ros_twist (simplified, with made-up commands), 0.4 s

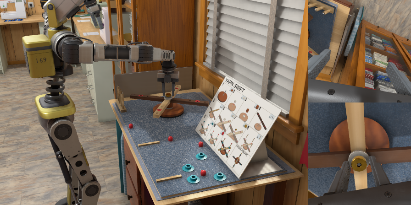R 554 -102 117, 0 0 -100, 82 -57 0, 38. L 324 340 437, 26 0 -97, 0 100 0, 110. Base. Camera -227 -1614 778, 38 84 -39, 90 -43 -2

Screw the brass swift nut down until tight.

right_twist: {linear: {x: -0.001, y: 0.000, z: 0.000}, angular: {x: 0.00, y: 0.00, z: 1.96}}
right_gripper: {position: 0.038}
left_twist: {linear: {x: 0.000, y: 0.000, z: 0.000}, angular: {x: 0.00, y: 0.00, z: 0.00}}
left_gripper: {position: 0.110}
cmd_vel: {linear: {x: 0.000, y: 0.000}, angular: {z: 0.000}}
